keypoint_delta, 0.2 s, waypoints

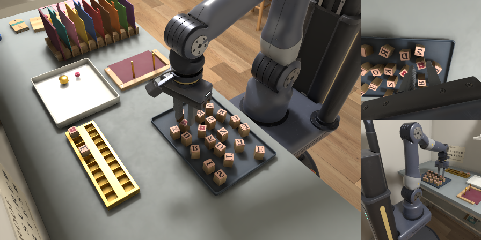R 14 538 505, 0 100 0, -81 0 58, 26. Base. Camera 1390, 0 74 68, 100 0 0

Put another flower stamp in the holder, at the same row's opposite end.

R499522502500500498501500498 B500500500
